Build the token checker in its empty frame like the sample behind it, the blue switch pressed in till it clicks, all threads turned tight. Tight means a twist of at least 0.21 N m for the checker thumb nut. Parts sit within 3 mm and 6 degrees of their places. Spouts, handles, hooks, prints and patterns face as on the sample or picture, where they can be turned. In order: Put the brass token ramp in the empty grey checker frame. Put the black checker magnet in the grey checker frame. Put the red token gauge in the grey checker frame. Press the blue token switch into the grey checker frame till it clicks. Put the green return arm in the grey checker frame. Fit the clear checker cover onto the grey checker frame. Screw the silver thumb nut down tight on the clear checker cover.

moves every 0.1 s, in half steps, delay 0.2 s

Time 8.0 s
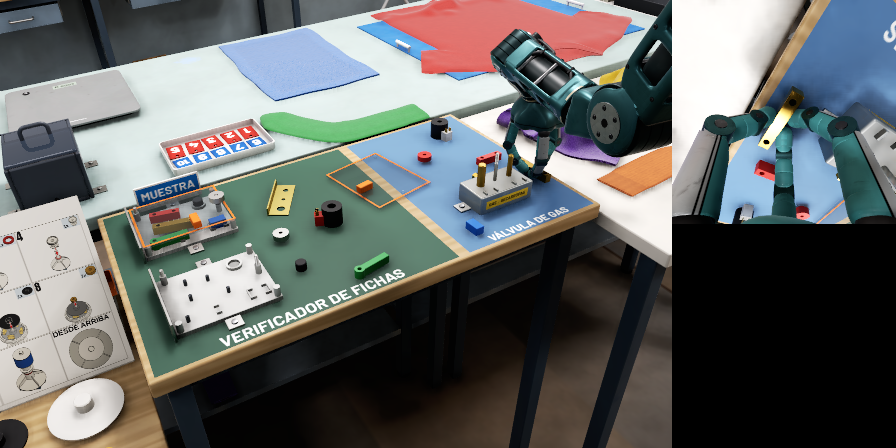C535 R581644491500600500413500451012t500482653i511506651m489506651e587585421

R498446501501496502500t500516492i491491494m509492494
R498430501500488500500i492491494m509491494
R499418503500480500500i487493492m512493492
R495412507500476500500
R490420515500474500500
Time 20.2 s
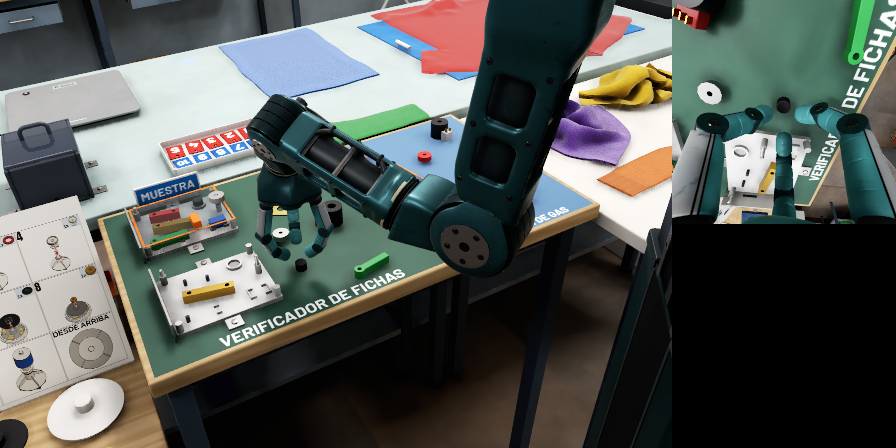C535 R475636429500600500512500401027t500478653i519511652m481511652e531591376

R504530502
R500528500t500502500i499499500m501499500
R500522500t500503499i497498499m503498499
R500516500t500502500i499499500m501499500
R500510500t500503499i497498499m503498499
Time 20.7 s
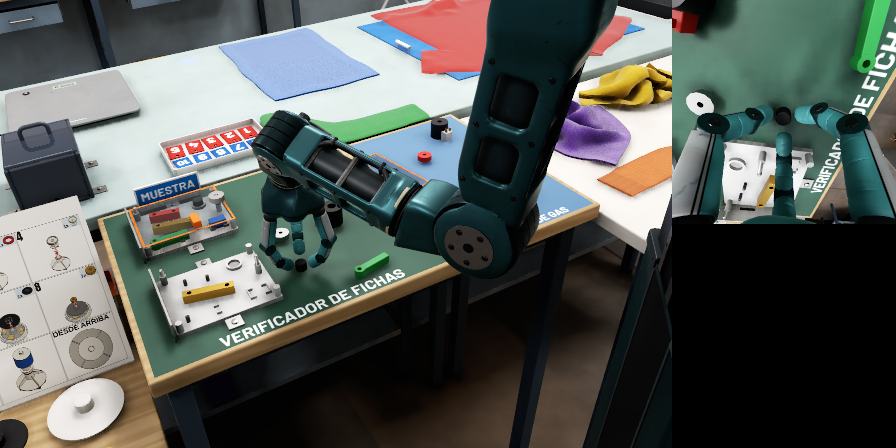C535 R475642429500600500512500401026t500479653i519511652m482511652e532592376

Rt500500501i500500501m499500501
hold
Rt500502501i499500501m501499501
Rt500506500i496498500m504498500
Ri495497500m505497500
Rt500506500i495497500m505497500
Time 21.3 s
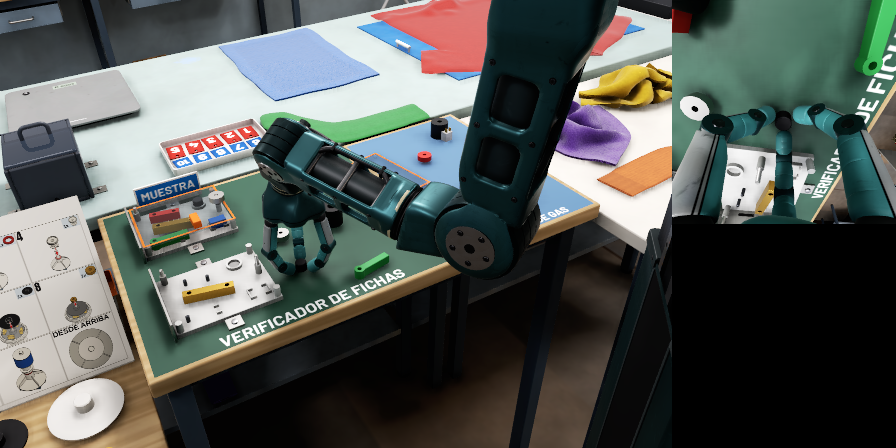C535 R475644429500600500512500401021t500482653i517510653m483510653e532592375

Rt500502499i499499499m501499499
Rt500506497i494496496m506496496
Rt500509495i489493493m512493493
Rt500511494i486492492m514492492
hold
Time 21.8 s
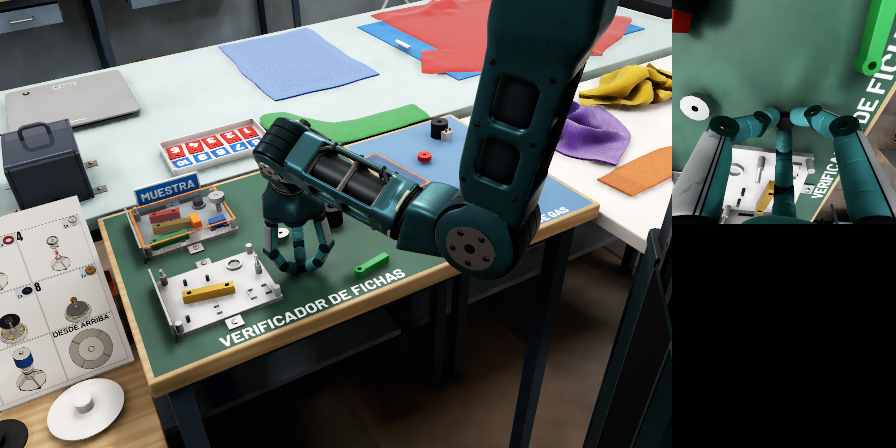C535 R475644429500600500512500401013t500486653i514508652m486508652e532592375

hold
R500480500501502502500
R497460499501506502500
R484444500503518505500
R467438503504530507500
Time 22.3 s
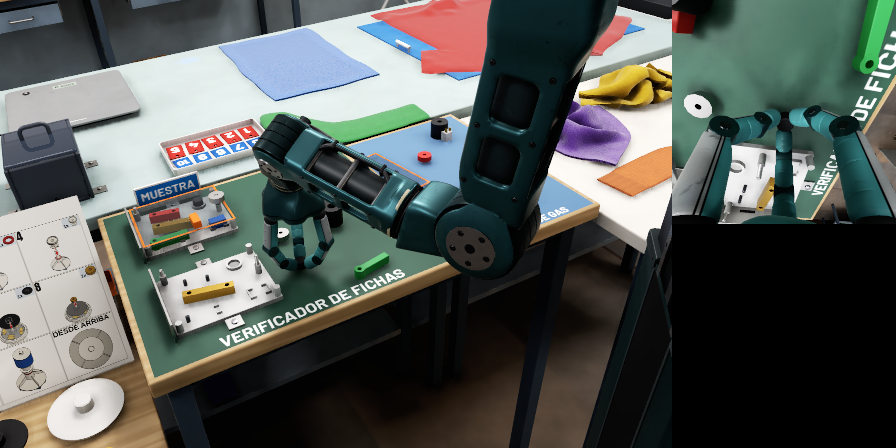C535 R475641429500600501511501401012t500487652i513508652m487508652e532592375

R439448506506540510500
R413468506509544511500
R406492506509544508500
R415512505508540507500
R438530504508534507500
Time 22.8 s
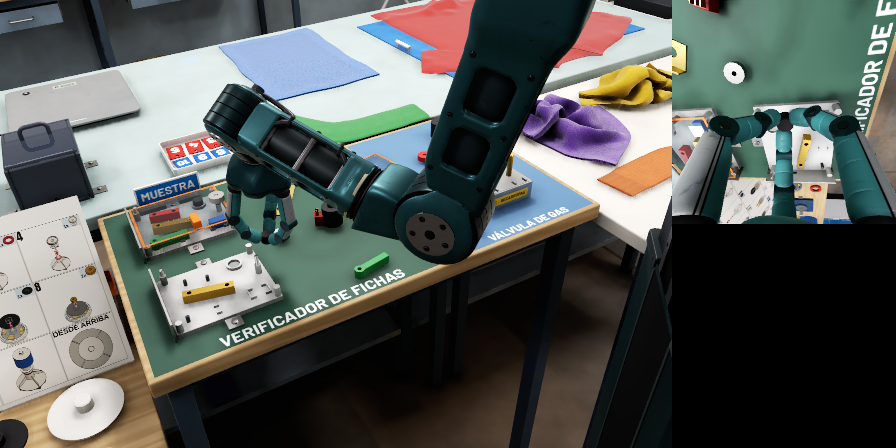C535 R461629430493599507480506402012t500487652i513508652m487508652e522590380

R462540502506526506500
R481540499505516504500
R493532500
R498518501
R500506500498500501500
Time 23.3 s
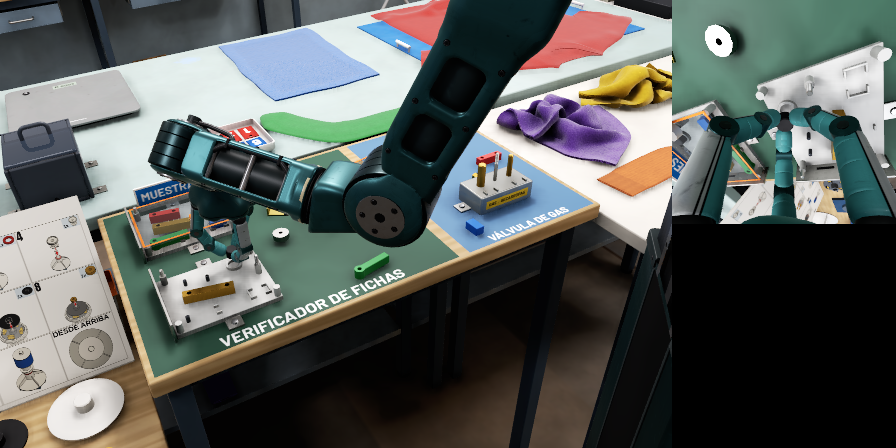C535 R449638431491598515458510410012t500487652i513508652m487508652e508585383

hold
hold
R503506501
R503510501
R502508499497500499500
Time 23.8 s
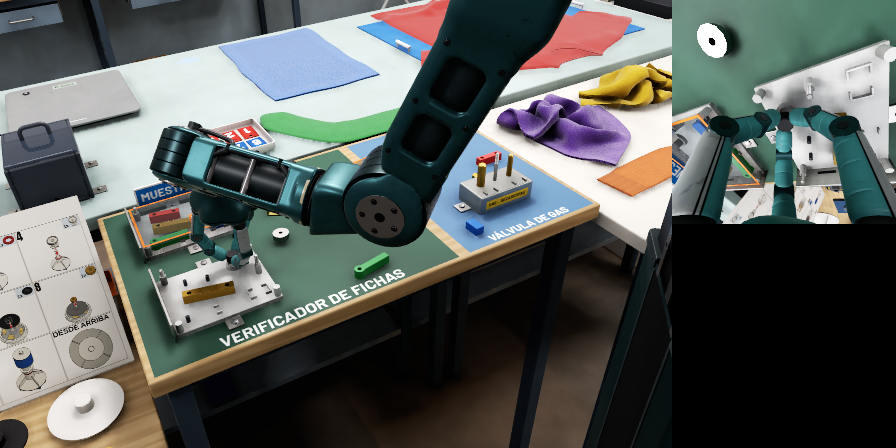C535 R449639431491599514457509410012t500487652i513508652m487508652e508585383

R501504497494500497500
R498504501482500489500
R496506505475500485500
R497506506480500486500
hold
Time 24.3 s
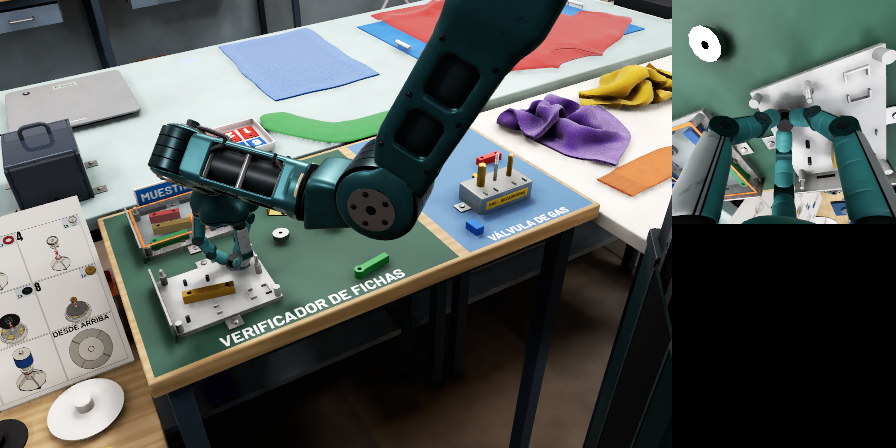C535 R449641431495600506458504409012t500487652i513508652m487508652e506584384

hold
hold
Rt500505498i493496497m507496497
Rt500499500i500500501m501500500
Ri501500500m499500500
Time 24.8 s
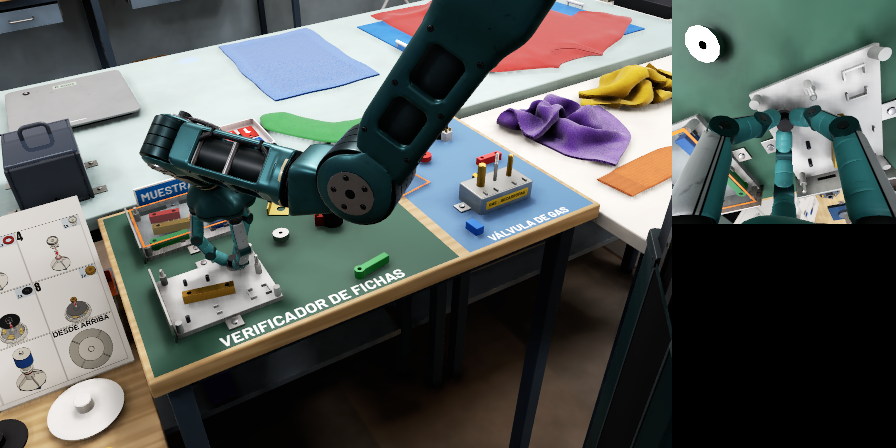C535 R449641431500600500458500409012t500487652i513508652m487508652e502581388

Rt500499500i501501500m499501500
Rt500498500i501501499m498501500
Rt500497499i502501499m497502500
Rt500495499i504502499m494503500
Rt500496500i503502500m494503501
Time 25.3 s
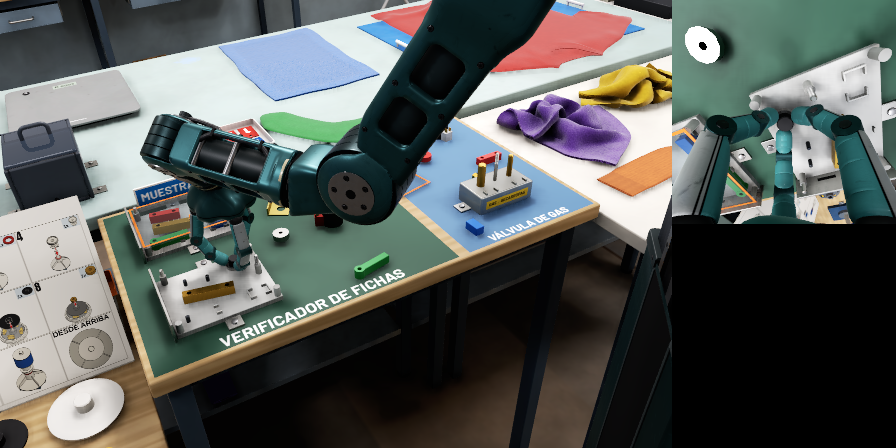C535 R449641431500600500458500409017t500484653i516509653m486508651e502581388

R498498501m497502501
Rm500500501
Rt500499500
hold
hold
R503480501t500499500i501501500m499501500
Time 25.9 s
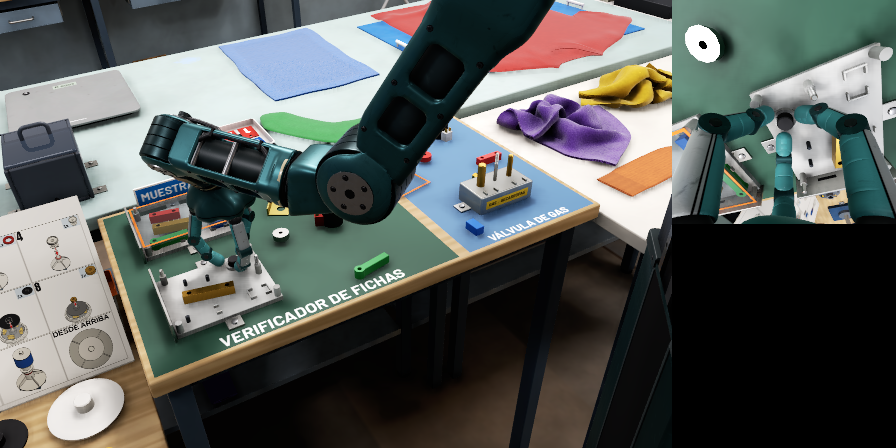C535 R449641431500600500458500409026t500479652i519511652m481511653e502581388

R507458505t500497500i502501500m498501500
R530450520500502500500
R555458535t500497500i502501500m497501500
R583472551500504500500
R598486561t500498500i502501500m497501500
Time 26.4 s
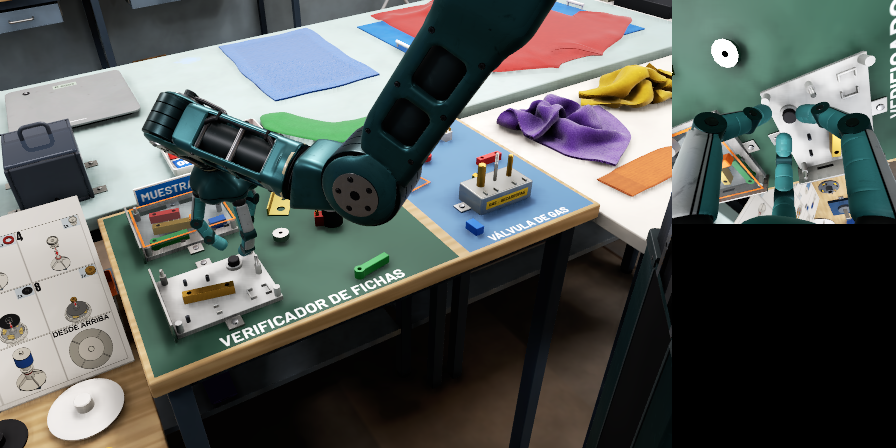C535 R454633435500600501457500410031t500476652i520512652m480512653e505583388

R607496568500504500500i502501500
R608500569
R608500569500504500500
R607500568
R607500568501504497500
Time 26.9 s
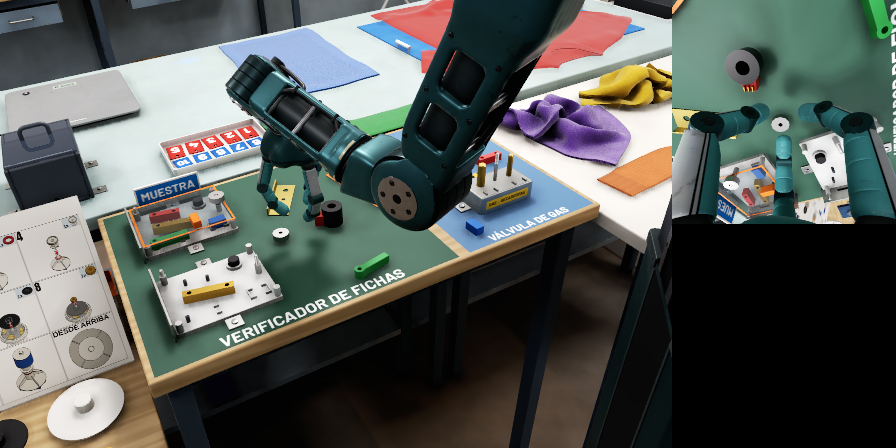C535 R478631451499600500455500411036t500474652i523513652m477513653e517586391

R608500569
R608500569502504499500
R608500569
R608500569500504500500
R608498569
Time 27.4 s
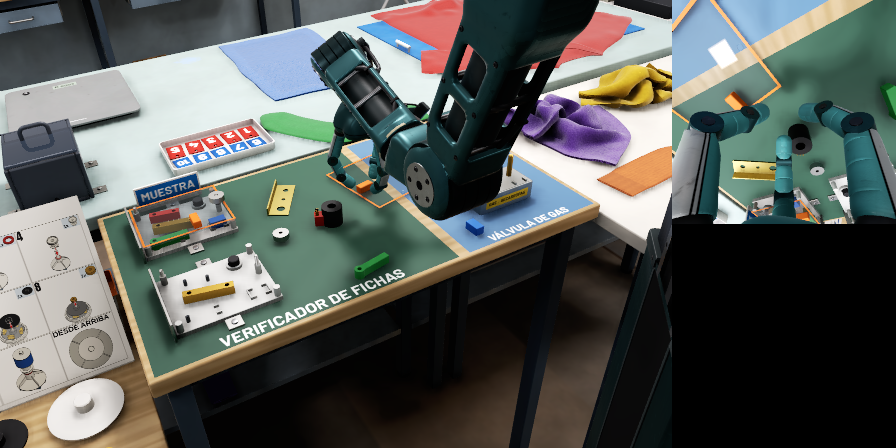C535 R506631469500600500452500412036t500474652i523513652m477513653e526587395

R608500567502504499500
R607500568502504499500
R607500568502504499500
R607498568502504499500
R602500563
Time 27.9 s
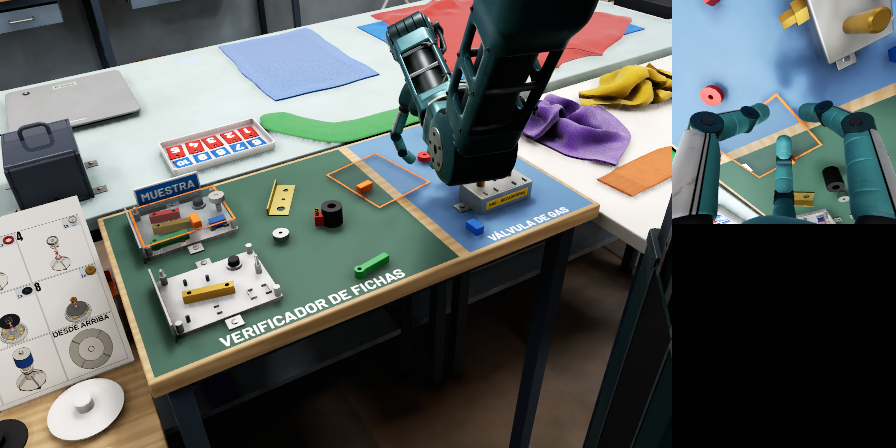C535 R533631487499600499449499414036t500474652i523513652m477513653e533584406

R595500560502502499500
R581506552502502499500
R570512545502504499500
R548522530
R529528518
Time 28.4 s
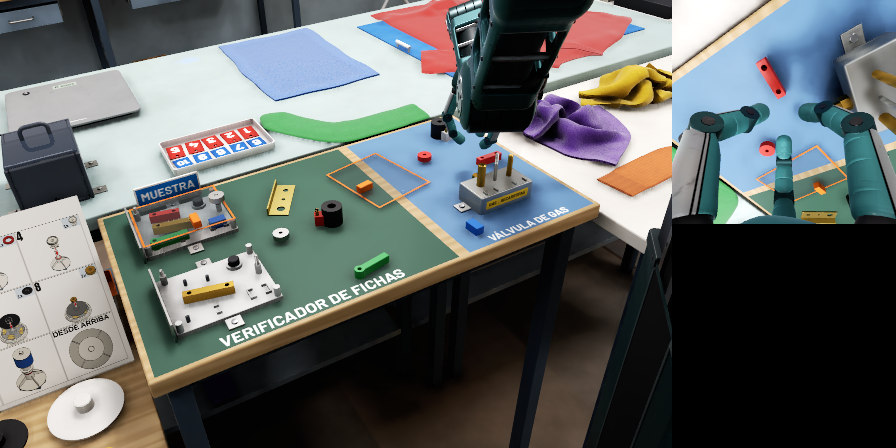C535 R557632503499600500447499415036t500474652i523513652m477513653e543575421

R511522507
R504508502
hold
hold
R499512498
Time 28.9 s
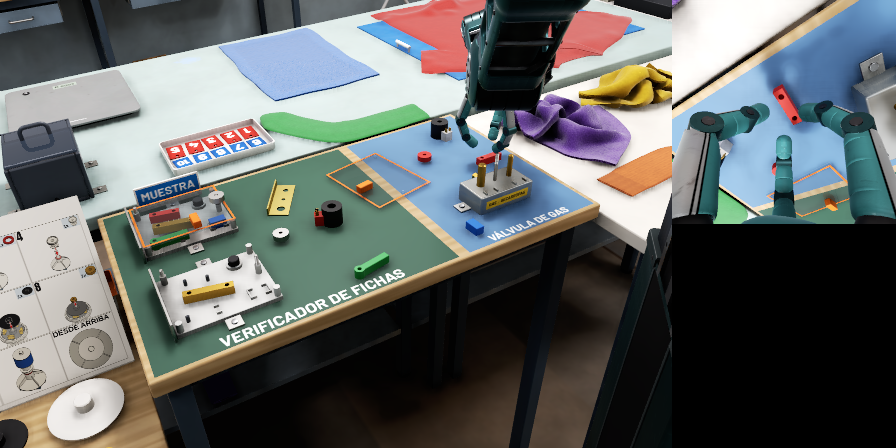C535 R563636507500600500446500416036t500474652i523513652m477513653e546571427

R502524499
R502530499
R500528500t500502500i498499500m502499500
R499522498t500503499i496498498m505497498
R500516500t500501500i499499500m502499500
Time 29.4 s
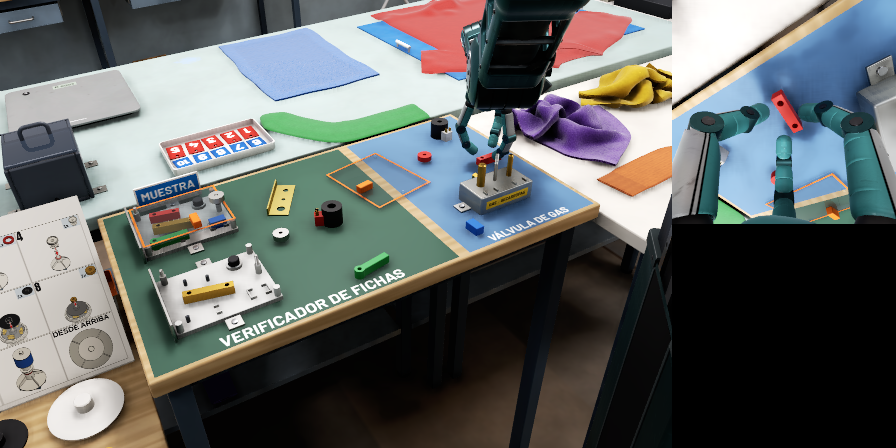C535 R563641507500600500446500416036t500474652i523513652m477513653e546570427

R500508500t500503499i496498499m505497498
Rt500500501i501500501m499501501
hold
Rt500501501i500500501m500500501
Rt500505500i497498500m504498500
Ri496498500
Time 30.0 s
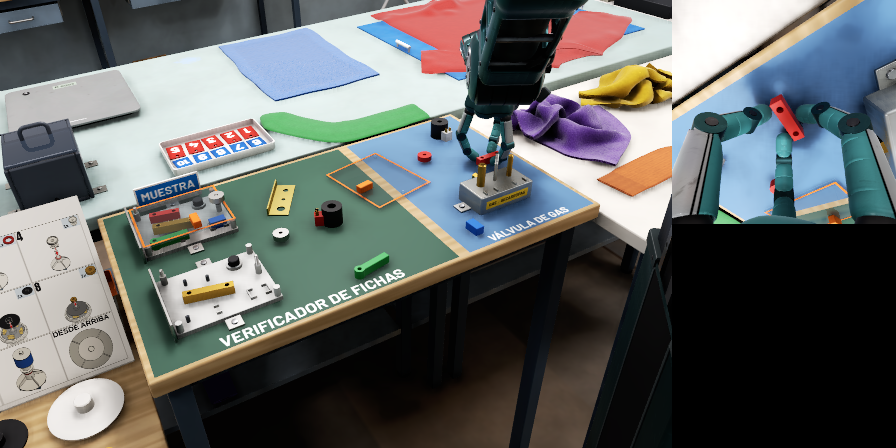C535 R563644507500600500446500416030t500476653i520512652m480512652e546570428

Rt500505500i496498500m504497500
Rt500505500i496498500m504498500
Rt500505500i496498500m504498500
Rt500503500i501500500m505497500
Rt500499500m505497500
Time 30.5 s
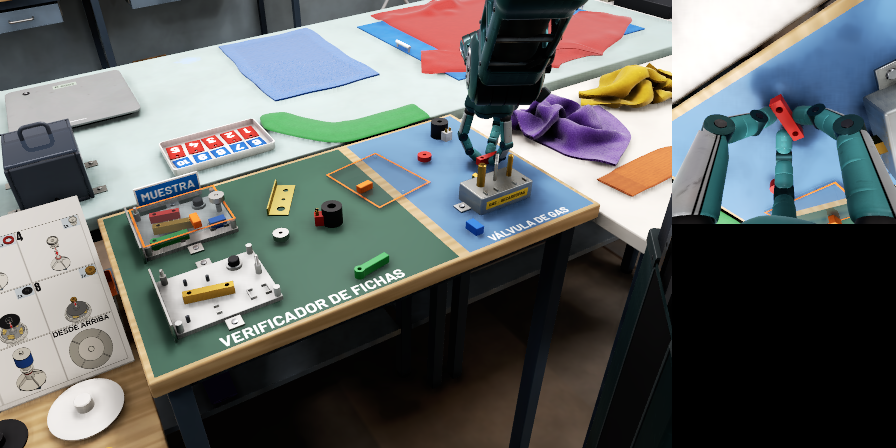C535 R563644507500600500446500416019t500483653i517510653m485509653e546570428

Ri500500499m505497499
Rt500502499i498499499m502499499
Rt500508497i491495496m507496495
Rt500512495i486492493m513493492
Rt500513494i482490491m516491490
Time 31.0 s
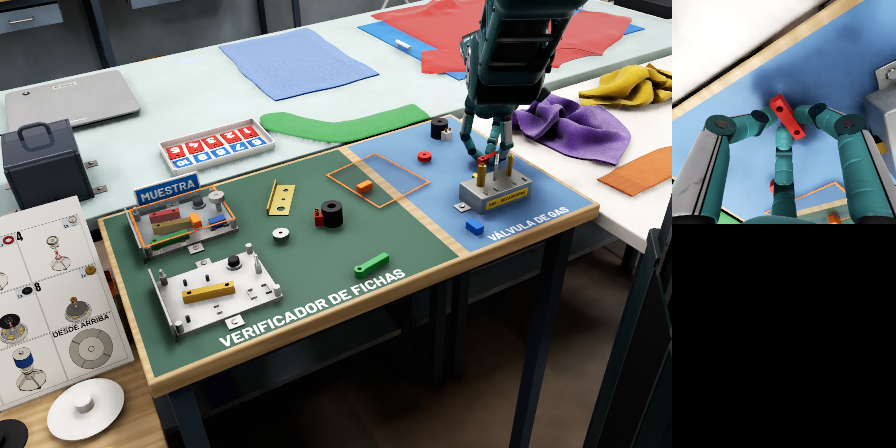C535 R563644507500600500446500416016t500484653i518510653m489507653e546570428

hold
hold
hold
R499480498
R496458498
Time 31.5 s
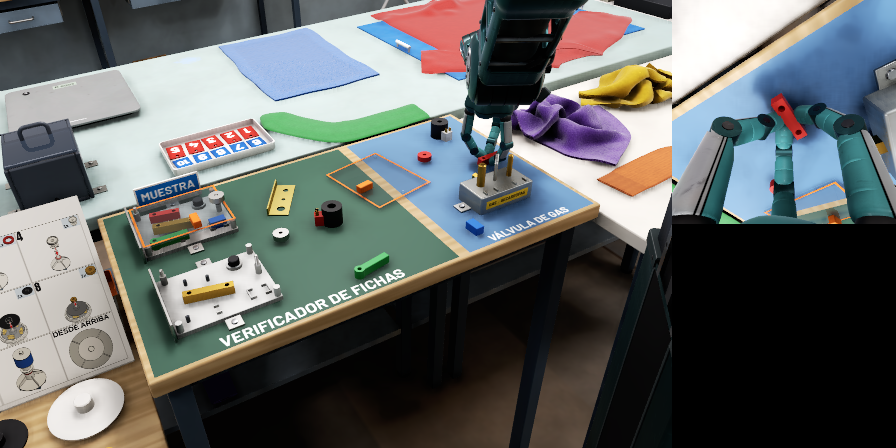C535 R563644507500600500446500416008t500491650i518510653m493504650e546570428

R481440490499502498500i482489490
R461436477497504499500
R434448458497506499500
R408466442
R392486433497506499500
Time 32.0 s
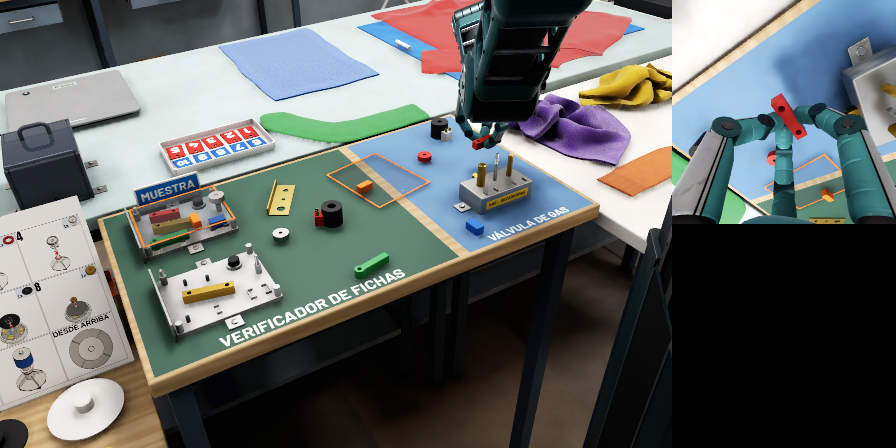C535 R558632503500600500445500417008t500492650i518510653m494504650e544573424

R388496431497506499500
R388502431497506499500
R391502432497506499500
R391500432497506499500
R389500433498506501500
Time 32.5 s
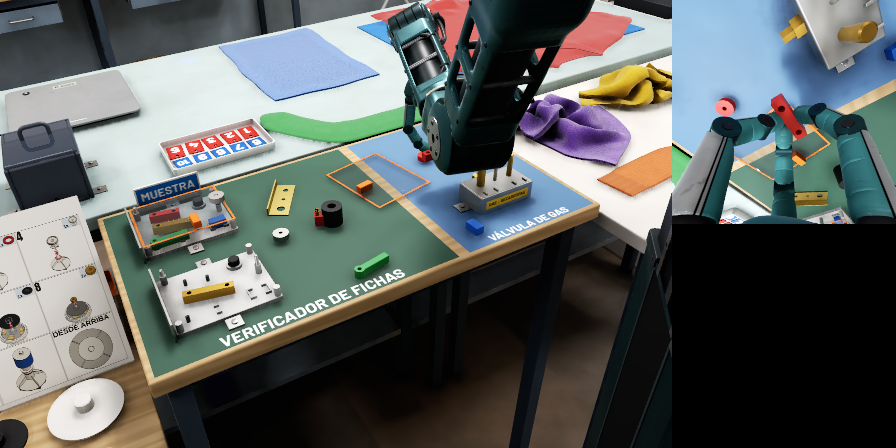C535 R531629486501600499441500420008t500492650i518510653m494504650e533582410

R388502431498506501500
R390502430497506499500
R391500432497506499500
R389500433498506501500
R389500433499506503500
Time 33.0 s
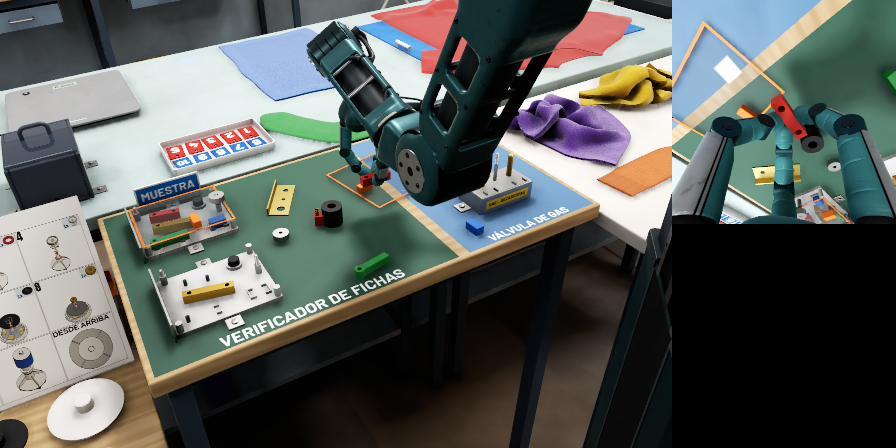C535 R503629467502600498436500423008t500492650i518510653m494504650e524585400

R391500432500504504500
R391500432500504504500
R391500432500506504500
R391498432500506504500
R391500432500506504500
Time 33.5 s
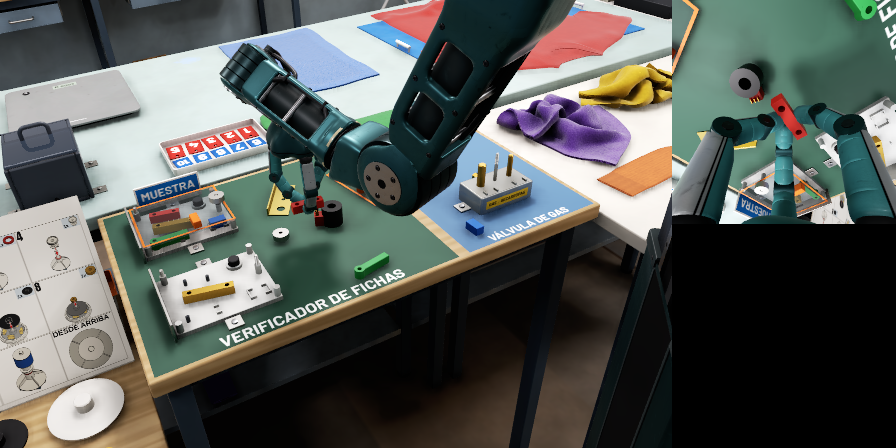C535 R474629449500600499433499426008t500492650i518510653m494504650e513584395

R392500433498506504500
R395502436497506502500
R407506443496504500500
R420514450497504502500
R438524462497502502500
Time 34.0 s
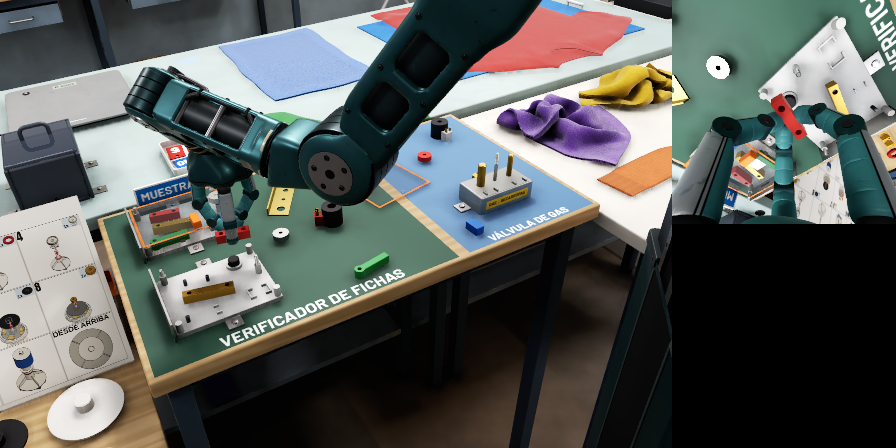C535 R447629431498600499429498430008t500492650i518510653m494504650e497577392

R455534471496502500500
R473536486495502496500
R488534495495502491500
R498520501496500493500
hold
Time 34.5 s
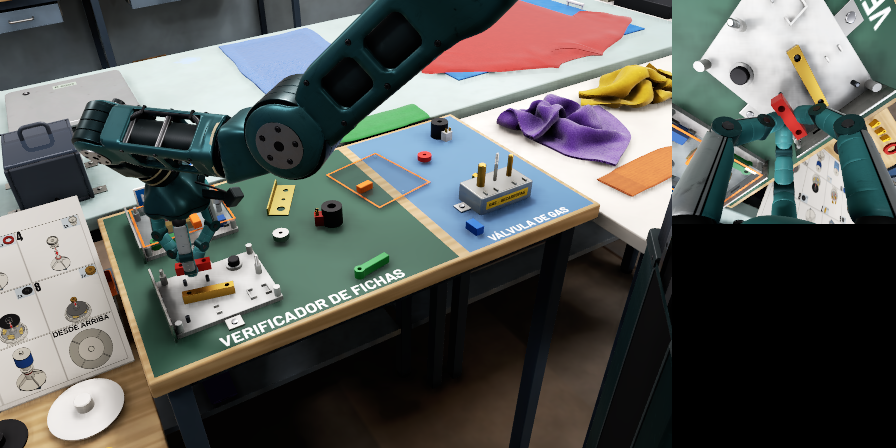C535 R435637423500600495427497432008t500492650i518510653m494504650e484568391

hold
R502500499
hold
hold
R500502500497500499500
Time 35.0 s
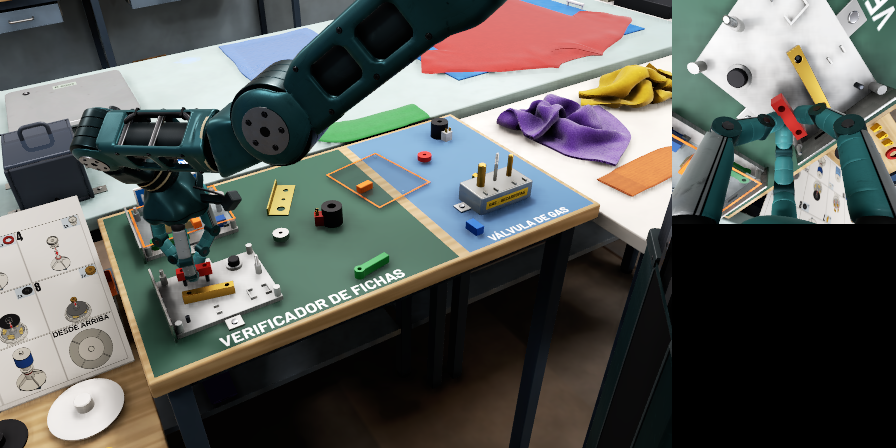C535 R435638423502600494427498432008t500492650i518510653m494504650e481564392

R501504502495502499500
R499506503496502500500
R499508503
R502512499
R502512499
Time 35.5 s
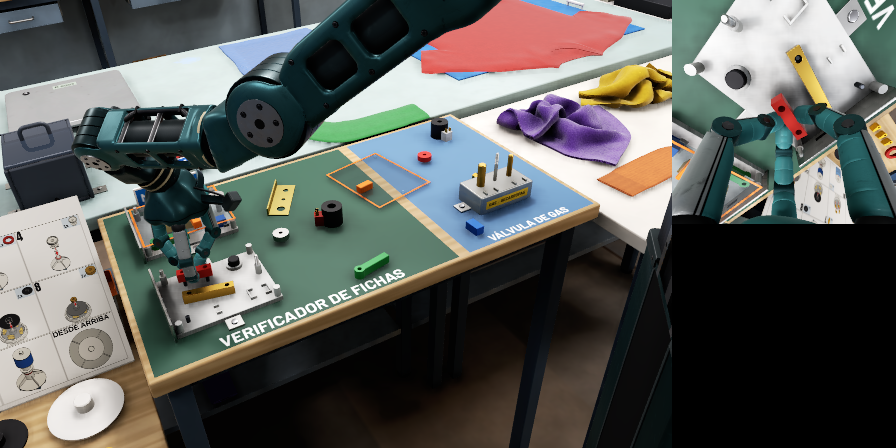C535 R435640423502600491427496432008t500492650i518510653m494504650e480563394

R499512498
R500510500
R500506500
hold
hold
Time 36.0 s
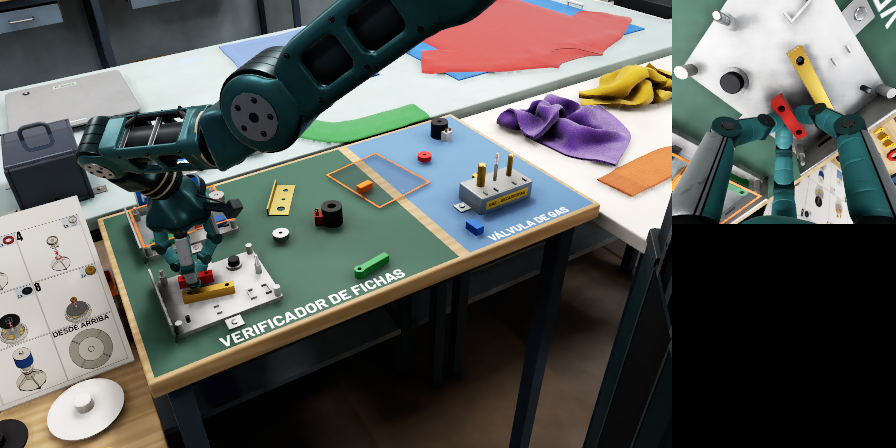C535 R435642423502600491427496432008t500492650i518510653m494504650e478561394

Rm511494493
Rt500501498i487492493m505497496
Rt500491501i496498497m494504500
Rt500485502i503502499m486508502
Rt500484503i504502500m485509503
Rt500488502i504503501m487508503
R500500500t500491502m494503502
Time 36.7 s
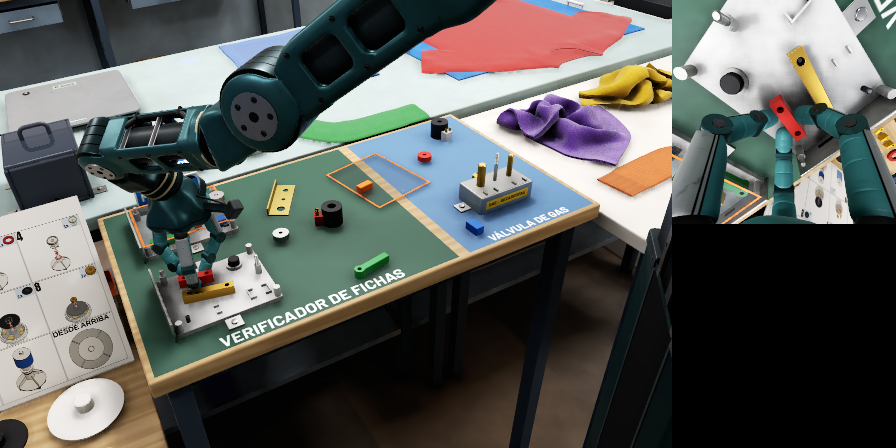C535 R435642423502600491427496432021t500482651i519511652m486508651e478561394

Ri501500500m497502501
Rm498501501
Rt500501500i497498499m502499500
Rt500502499m502499499
Rt500503499
Rm502499499
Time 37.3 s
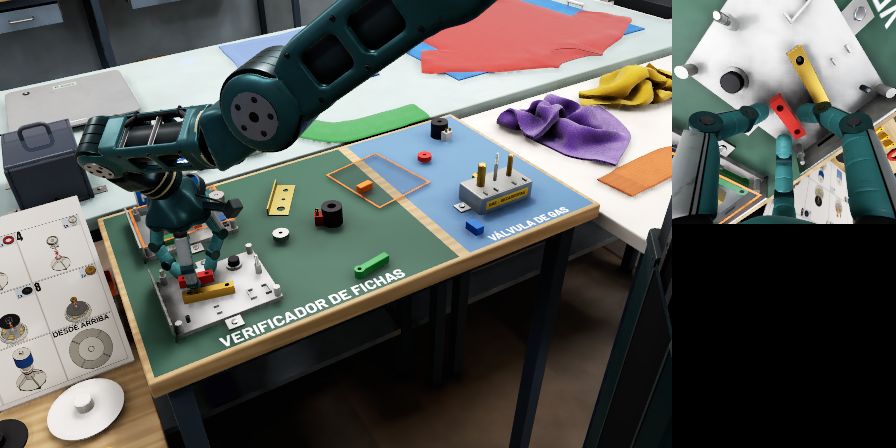C535 R435642423502600492427496432033t500473652i521512652m479512652e478561394

R500498500t500503500i497499499m503498499
R500480500t500504499i494497498m506497498
R506460503502500499500t500499501i503501501m497501501
R532454519512498493500
R547466526517498490500
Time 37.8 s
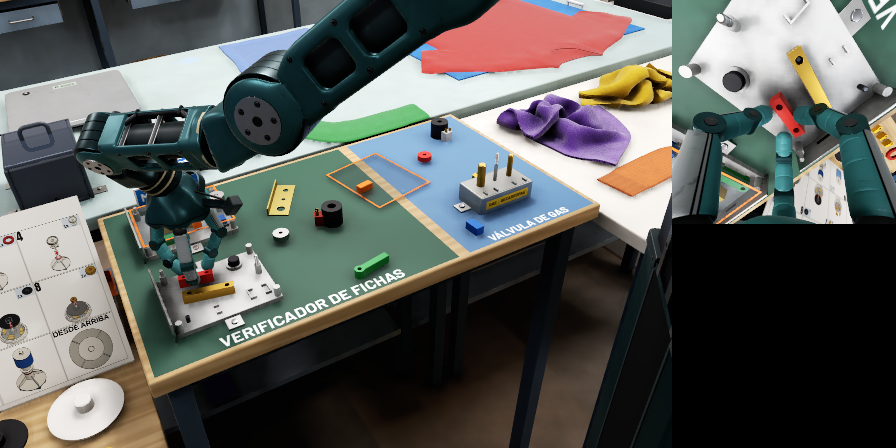C535 R435640423502600492427496432024t500478651i517510651m484509650e479562394

R535484517
hold
hold
R505498504503500498500
R516494507505498497500
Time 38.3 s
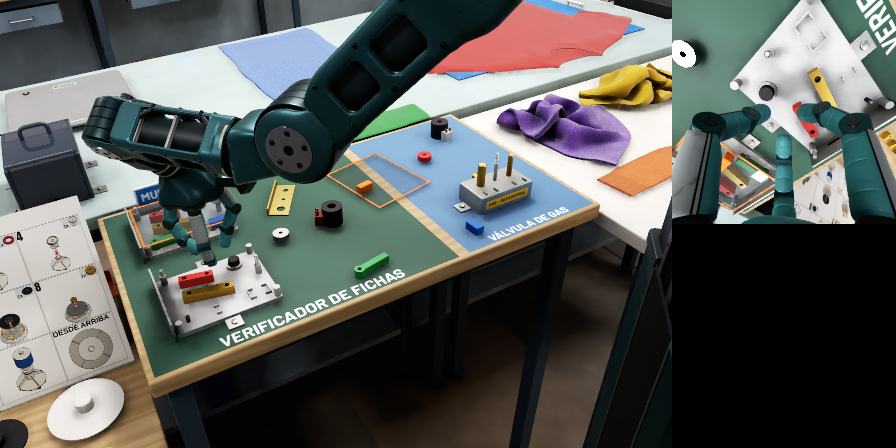C535 R442634427507600500427505432033t500475652i521512653m479512652e486570391

R548486507501488497500
R579480505496478498500
R604480511493478500500
R616484525488486503500
R624492539488496503500
